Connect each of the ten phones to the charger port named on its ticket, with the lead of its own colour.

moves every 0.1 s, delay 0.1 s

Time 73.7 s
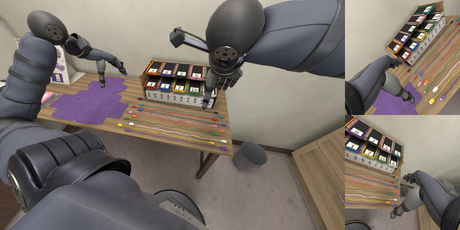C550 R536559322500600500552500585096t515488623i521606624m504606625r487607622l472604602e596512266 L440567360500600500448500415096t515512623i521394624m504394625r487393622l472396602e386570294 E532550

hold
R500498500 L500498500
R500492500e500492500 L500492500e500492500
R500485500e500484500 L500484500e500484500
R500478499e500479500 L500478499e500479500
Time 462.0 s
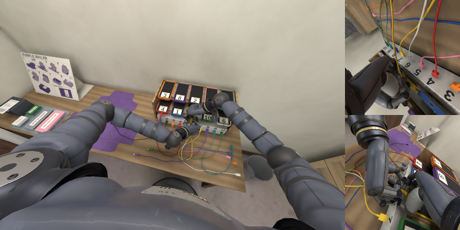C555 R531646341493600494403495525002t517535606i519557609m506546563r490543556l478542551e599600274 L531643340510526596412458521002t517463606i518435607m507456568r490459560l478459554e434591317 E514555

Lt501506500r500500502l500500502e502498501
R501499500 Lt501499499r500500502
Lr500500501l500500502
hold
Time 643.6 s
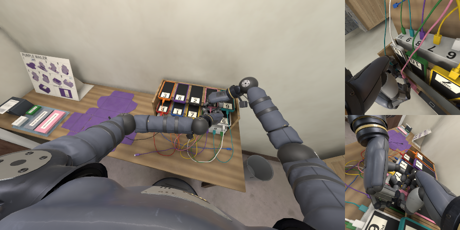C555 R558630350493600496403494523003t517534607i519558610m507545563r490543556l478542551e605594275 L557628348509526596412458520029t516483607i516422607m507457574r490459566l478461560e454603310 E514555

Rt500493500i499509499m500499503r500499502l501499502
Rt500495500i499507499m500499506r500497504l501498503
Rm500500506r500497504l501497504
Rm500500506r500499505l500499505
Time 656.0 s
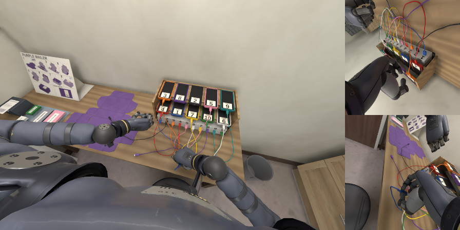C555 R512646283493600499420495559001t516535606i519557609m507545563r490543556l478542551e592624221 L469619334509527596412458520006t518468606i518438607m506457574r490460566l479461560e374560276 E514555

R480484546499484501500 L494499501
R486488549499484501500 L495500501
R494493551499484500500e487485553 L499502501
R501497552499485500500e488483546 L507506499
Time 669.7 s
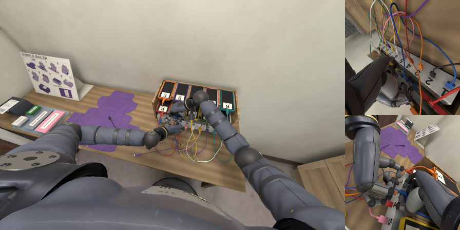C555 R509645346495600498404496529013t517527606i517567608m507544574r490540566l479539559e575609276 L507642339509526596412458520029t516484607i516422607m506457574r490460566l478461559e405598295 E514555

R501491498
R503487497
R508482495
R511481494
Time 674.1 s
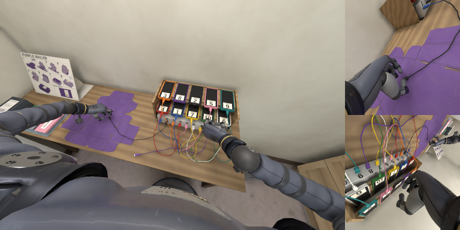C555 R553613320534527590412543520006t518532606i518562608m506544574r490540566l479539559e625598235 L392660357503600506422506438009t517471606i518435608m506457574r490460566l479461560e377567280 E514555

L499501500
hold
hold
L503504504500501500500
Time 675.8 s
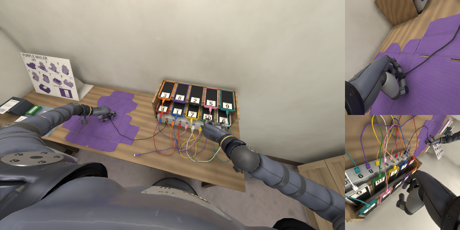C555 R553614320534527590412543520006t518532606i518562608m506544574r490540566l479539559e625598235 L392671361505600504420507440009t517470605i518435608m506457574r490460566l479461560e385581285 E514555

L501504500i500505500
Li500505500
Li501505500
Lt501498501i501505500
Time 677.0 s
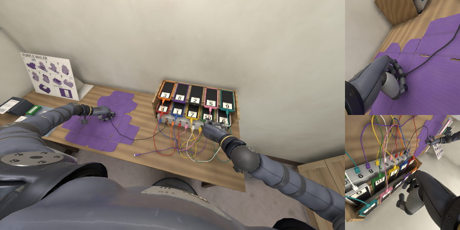C555 R553614320534527590412543520006t518532606i518562608m506544574r490540566l479539559e625598235 L392671361505600504420507440001t517465605i519442607m506457569r490460561l479460555e385581285 E514555

L501503500
L501499500m500499498r499499498l500499499
L501496500
L500492500
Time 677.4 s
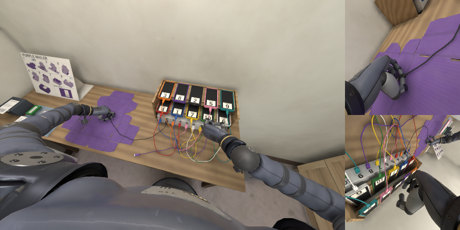C555 R553614320534527590412543520006t518532606i518562608m506544574r490540566l479539559e625598235 L392671361505600504420507441001t518466606i518442608m506457566r490460558l479460553e385581285 E514555

L499489499
L500488499m500500499r500498499l500499499
L501490500
L500494501
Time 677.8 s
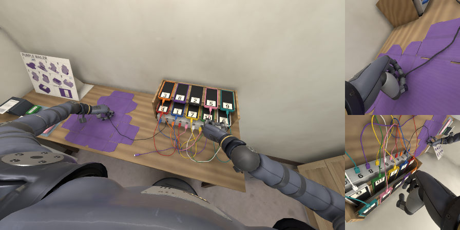C555 R553614320534527590412543520006t518532606i518562608m506544574r490540566l479539559e625598235 L392667361506600504420507441001t518466606i518443608m506456565r490459558l478459552e382578283 E514555

hold
L500500500
hold
L501499499t500496498i501505498r500500501l501501501
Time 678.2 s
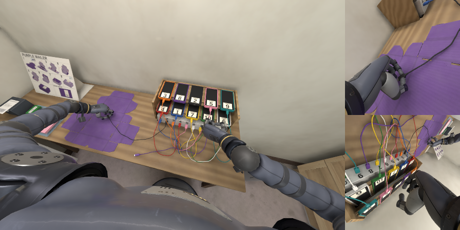C555 R553614320534527590412543520006t518532606i518562608m506544574r490540566l479539559e625598235 L392665361506600504420507441001t518466606i518443608m506456565r490457557l478458552e382577283 E514555

L504494495t501489494i502511493m500500501r500501501
L508487490t502482489i504517488
L516481481500502500500t502480488i504518487m500499499r500500499l500499499
L525478474500505500500t503479487i505520486r500499498
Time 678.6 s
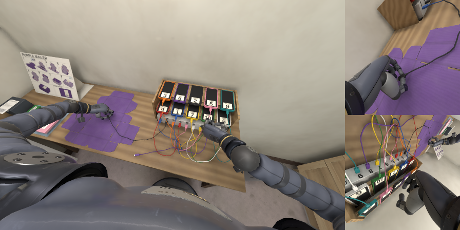C555 R553614320534527590412543520006t518532606i518562608m506544574r490540566l479539559e625598235 L394662358505600504420507441001t518465606i518443608m506456565r490458558l479459553e380573280 E514555

L531478469499509500500
L534479468498511500500m500500499l500500499
L536481467498512499500
L538481468498512499500
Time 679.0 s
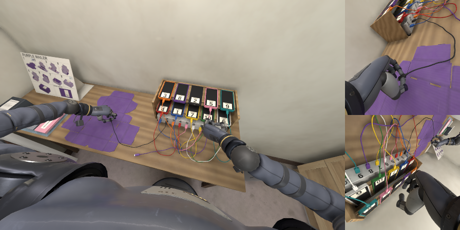C555 R553614320534527590412543520006t518532606i518562608m506544574r490540566l479539559e625598235 L406654347505600502414506450001t518465606i518443608m506455564r490457556l478458551e374560274 E514555

L539481469498512500500
L540481471498511500500
L542482474498510500500
L543482477499510500500
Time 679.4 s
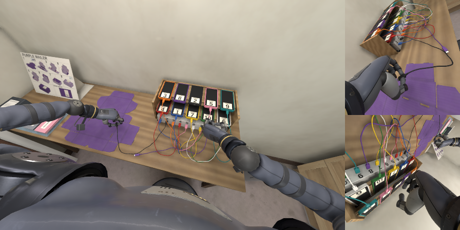C555 R553614320534527590412543520006t518532606i518562608m506544574r490540566l479539559e625598235 L425645332505600499406504467001t518465606i518443608m506455563r490457556l478458551e372551271 E514555

L545482479499510500500
L546482481499509500500
L546483481499508500500
L546483482499508500500
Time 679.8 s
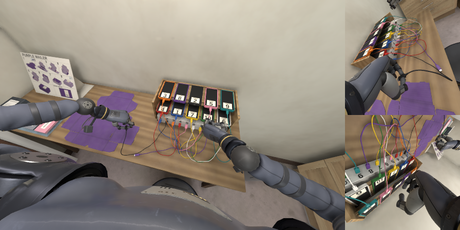C555 R553614320534527590412543520006t518532606i518562608m506544574r490540566l479539559e625598235 L444637324504600497402503480001t518465606i518443608m506455563r490457556l478458551e372551272 E514555

L547483483498509500500
L548484485498509500500
L549485488499508500500e514533522
L550486491499507500500
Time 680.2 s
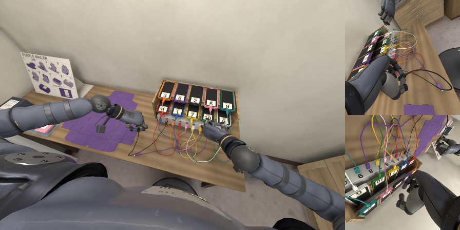C555 R553614320534527590412543520006t518532606i518562608m506544574r490540566l479539559e625598235 L464630317503600494400503493001t518465606i518443608m506455563r490457556l478458551e375561276 E514555

L551488495499507500500
L552490498499507501500
L552491502499507501500
L552491504499507500500
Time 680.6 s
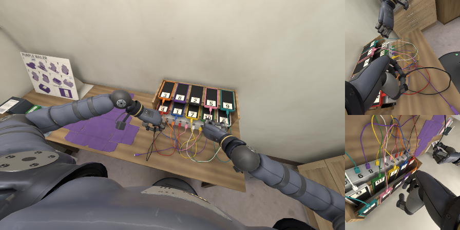C555 R553613320534527590412543520006t518532606i518562608m506544574r490540566l479539559e625598235 L483626315502600493400502502001t518465606i518443608m506455563r490457556l478458551e386577290 E514555

L552492505500507500500
L551493506500507500500
L548495511500506500500
L545498517500505500500
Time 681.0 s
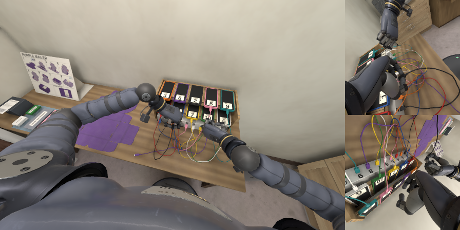C555 R553613320534527590412543520006t518532606i518562608m506544574r490540566l479539559e625598235 L507622318500600492401501514001t518465606i518443608m506455563r490457556l478458551e406588305 E514555

L540502524500504500500
R499500501 L535506530500503500500
R495501506 L529508533500503500500
R489503514 L525509534500502500500
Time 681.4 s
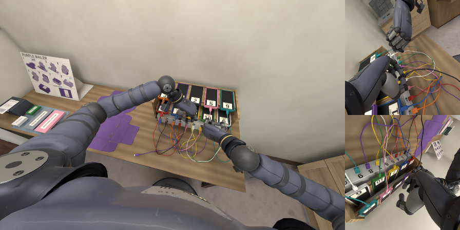C555 R552613320534527590412543520006t518532606i518562608m506544574r490540566l479539559e625598235 L523624329499600491402500519001t518465606i518443608m506455563r490457556l478458551e426591314 E514555

R482504524 L521509534
R477506531 L517509532501501500500
R476509531 L512508527
R478512528 L508507523
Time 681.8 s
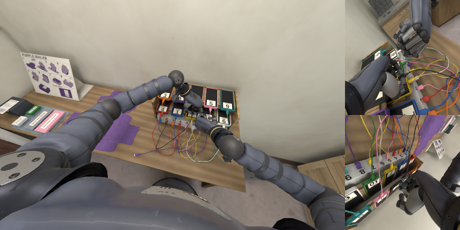C555 R546615329534527590412543521006t518532606i518562608m506544575r490540566l479539559e618604245 L531627341498600491402500521001t518465606i518443608m506455563r490457556l478458551e439590319 E514555

R481513522501499501500 L505506519
R484513518 L504505515
R487513514 L502502509
R490510511500500500500
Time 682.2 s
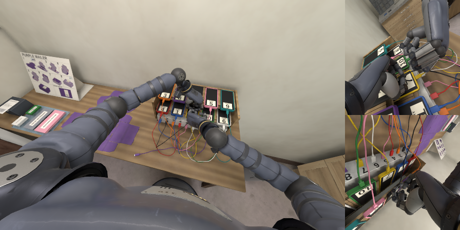C555 R537621339533526591412542520006t518532606i518562608m506544575r490540566l479539559e609608252 L534630350498600492402500522001t518465606i518443608m506455563r490457556l478458551e446589320 E514555

R494506506
hold
hold
hold
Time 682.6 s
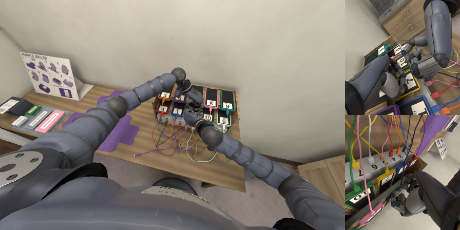C555 R535624342533526591412542521006t518532606i518562608m506544575r490540566l479539559e605610254 L534630351498600492402500521001t518465606i518443608m506455563r490457556l478458551e446589320 E514555

hold
hold
L501500503501501497500
L502500506502501494500
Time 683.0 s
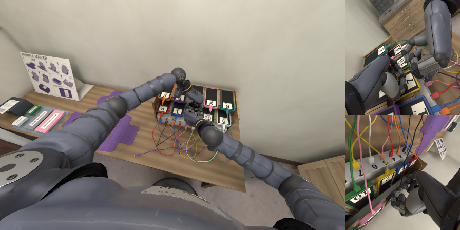C555 R535624342533526591412542520006t518532606i518562608m506544575r490540566l479539559e605610254 L534630351498600492402500521001t518465606i518443608m506455563r490457556l478458551e446589320 E514555

L501501506
L501501506500500498500
R500500504 L502500505
R499501508 L502499504
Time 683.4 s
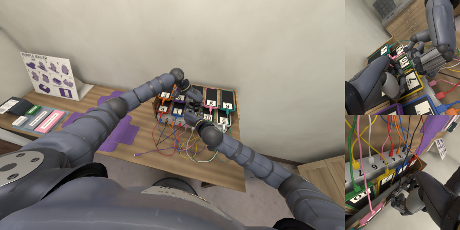C555 R535624342533526591412542520006t518532606i518562608m506544575r490540566l479539559e606610254 L535630354504600493403506522001t518465606i518443608m506455563r490457556l478458551e446589320 E514555

R498502510 L501499503
R498504511 L500500503
R499504511 L500500503
R500504510
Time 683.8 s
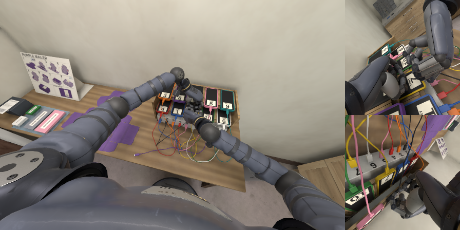C555 R534625347533526591412542520006t518532606i518562608m506544575r490540566l479539559e604610257 L535630355504600493403506523001t518465606i518443608m506455563r490457556l478458551e448589320 E514555

R500503508 L500500503
R500503507 L500500503
R500502504
R500501502
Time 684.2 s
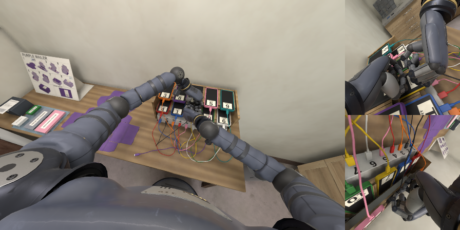C555 R534626350533526591412542521006t518532606i518562608m506544575r490540566l479539559e603609259 L535630356504600493403505523001t518465606i518443608m506455563r490457556l478458551e448589320 E514555

Lt501479486
hold
hold
hold
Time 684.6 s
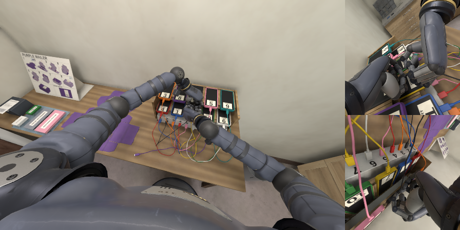C555 R534626351533526591412542520006t518532606i518562608m506544575r490540566l479539559e603609259 L535630356504600493403505523001t518465606i518443608m506455563r490457556l478458551e448589321 E514555

R500501501
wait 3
R500502503
R501504506
R502503507
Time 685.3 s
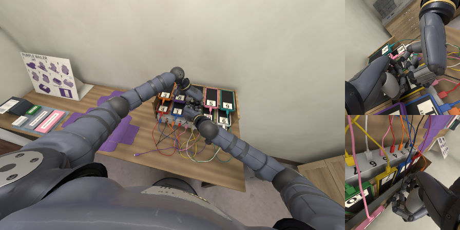C555 R534626351533526591412542520006t518532606i518562608m506544575r490540566l479539559e603609259 L535630356504600493403505523001t518465606i518443608m506455563r490457556l478458551e448589320 E514555

R502502506
R501502504
R500501502
hold
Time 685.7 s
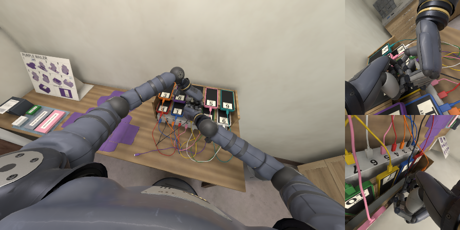C555 R535628353533526591412542520006t518532606i518562608m506544575r490540566l479539559e602609260 L535630356504600493403505523001t518465606i518443608m506455563r490457556l478458551e448589320 E514555

hold
Rt500505500i501495500
hold
Ri501495500
Ri500495500
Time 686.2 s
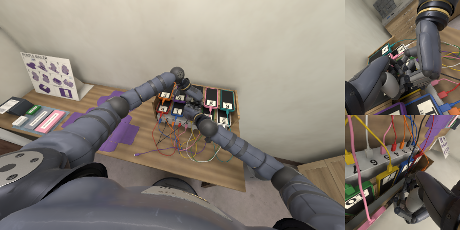C555 R534628353533526591412542520003t518534606i518560608m506544574r490540566l479539559e602609260 L535630356504600493403505523001t518465606i518443608m506455563r490457556l478458551e448589320 E514555

Rt500501500i500495500
Rt500501500i501495500
Rt500502500i501495499
Rt500504500i501495499
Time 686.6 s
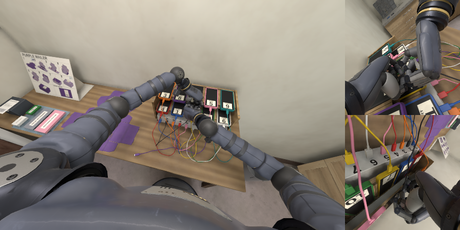C555 R534628353533526591412542520000t518537606i519554608m506544574r490540566l479539559e602609260 L535630356504600493403505523001t518465606i518443608m506455563r490457556l478458551e448589321 E514555

Rt500504500i501495498
Rt500505500i500499499
Rt500504497i500495496m500500499
Rt501512492i502487491m500500497r500500498l500501498
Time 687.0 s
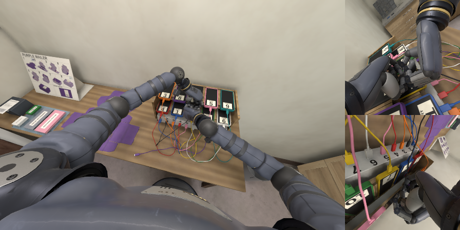C555 R534628353533526591412542520000t518539607i520553609m506544574r490540566l479539559e602609260 L536630356504600493403505523001t518465606i518443608m506455563r490457556l478458551e448589321 E514555

Rt503518487i505480485r500500497l501500497
Rt503520486i505480484m500500497r500500497l501500497
R500501501m500500497r500500497l501501498
R501501502i504482486m500500497r500500497l501500498
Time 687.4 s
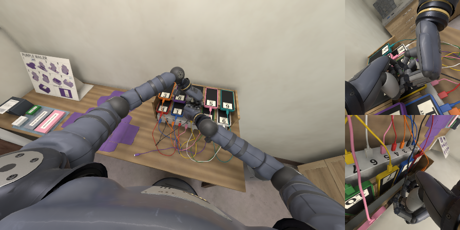C555 R534628353533526591412542521000t517542605i520549607m507544571r490540563l479539556e602609260 L536630355504600493403505523001t518465606i518443608m506455563r490457556l478458551e448589320 E514555

R501500503t504519487m500500497r500500497l500500498
R502500505m500500497r500500497l500500498
R502501506i504482485m500500497l500500498
R503501505m500500497r500501497l500501498
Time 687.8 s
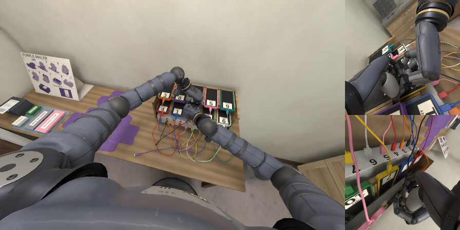C555 R534628354533526591411542520000t517542605i520549607m507544567r490540560l479540554e602609260 L536630356504600494403505522001t518465606i518443609m506455563r490457556l478458551e448589321 E514555

Rm500500497
Rm500501498l500501499
Rm500501498r500501499l500501499
hold
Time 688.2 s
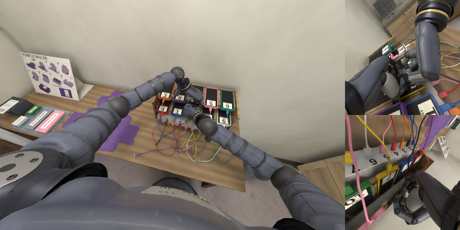C555 R534628354533526591411542520000t517542605i520550607m507545563r490541557l478541552e602609260 L536630356504600494403505522001t517465606i518442609m506455563r490457556l478458551e448589321 E514555

Rr499501499
Rr499501499
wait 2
Rr500501500
hold
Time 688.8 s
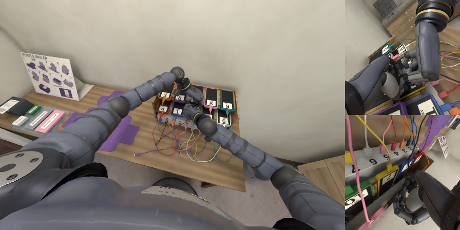C555 R534628354533526591411542520000t517542605i520550607m507545562r490542556l478542551e602609260 L536630356504600494403505522001t517465606i518442609m506455563r490457556l478458551e448589321 E514555

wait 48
Lt503480487i505521484
hold
hold
hold
hold
hold
hold
hold
hold
hold
hold
hold
hold
hold
hold
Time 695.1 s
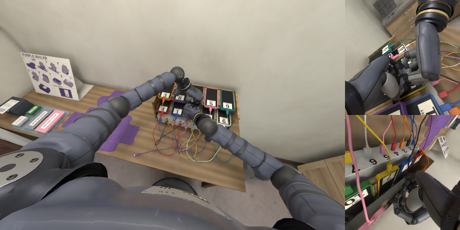C555 R534628354533526591411542520000t516542605i520550607m507545562r490543556l478542551e602609260 L536630356504600493403505522001t517465606i518442609m506455563r490457556l478458551e448589321 E514555

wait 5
R503500505
R504501507 L500500501
R505501508 L501500502
R506501509
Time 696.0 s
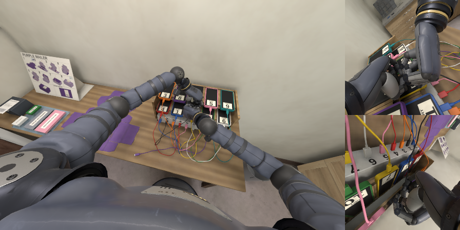C555 R534628355533527591411542520000t516542605i520550607m507545562r490543556l478542551e602609261 L536630356504600494403505522001t516465606i518442609m506455563r490457556l478458551e449589321 E514555

R506501509
hold
R506501508
hold
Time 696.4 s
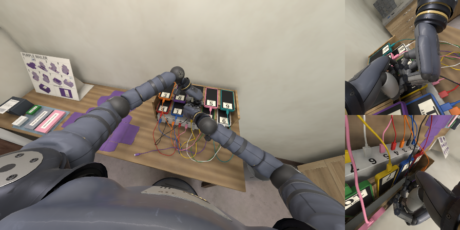C555 R534628355533527591411542520000t516542605i520550607m507545562r490543556l478542551e602609261 L536630357504600494403505522001t516465606i518442609m506455563r490457556l478458551e449589321 E514555

hold
hold
hold
hold
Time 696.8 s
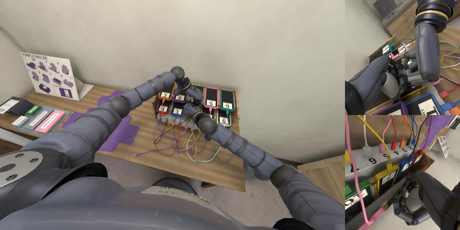C555 R534628356533527591411542520000t516542605i520550607m507545562r490543556l478542551e602609261 L536630357504600494403505522001t516465606i518442609m506455563r490457556l478458551e449589321 E514555

hold
Lt505480488
R506501508
R507501509
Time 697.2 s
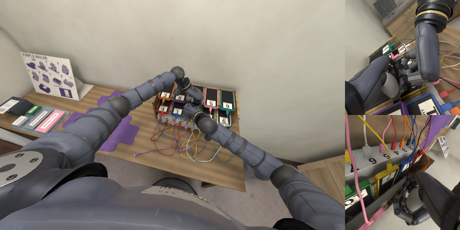C555 R534628356533527591411542520000t516542605i520550607m507545562r490543556l478542551e602609261 L536630357504600494403505522001t516465606i518442609m506455563r490457556l478458551e449589321 E514555

R507501511
R508501512
R508501512
L501500500
hold
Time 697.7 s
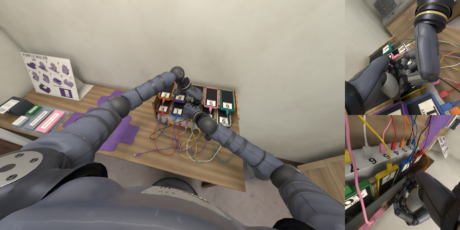C555 R534628356532527591411542519000t516542605i520550607m507545562r490543556l478542551e602608262 L536630357504600494403505522001t516465606i518442609m506455563r490457556l478458551e449588321 E514555

hold
R507501508t504516490i504485488m500500501
R505501504t501501499i500501497m500499505r500498504l501498502 L500500500
R503501500t500483503i497520501m500497507r500496506l500499504 Le497497501
R501500496t499477503i497527501m499499509r500499505l500499505
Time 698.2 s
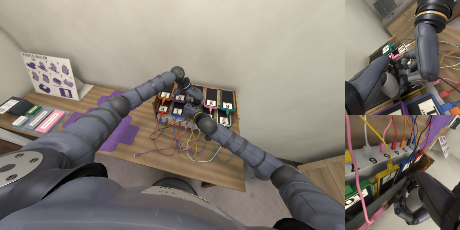C555 R535628355533526591411542520000t516542604i519552606m507544566r490542558l479540552e602609261 L536630356504600493403505522001t516465606i518442609m506455563r490457556l478458551e449588321 E514555

R499500495t498477503i496526501r500500503l500499504
R499499496t499487500i498512500m500501504r500500502l500500502
Rt500495499i500502500m500500502r500500502l500500502
R500500499t501499499r500500502l501500502
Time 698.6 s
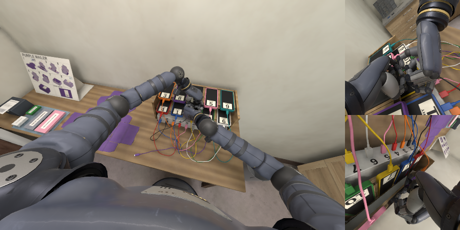C555 R535628354533526591412542520030t515517607i516580607m506544573r490540563l478540557e602609260 L536630356504600493403506522001t517465607i518443609m506455563r490457556l478458551e448588321 E514555

Rr500500502
Ri500499500r500500502
Rl500500501
hold
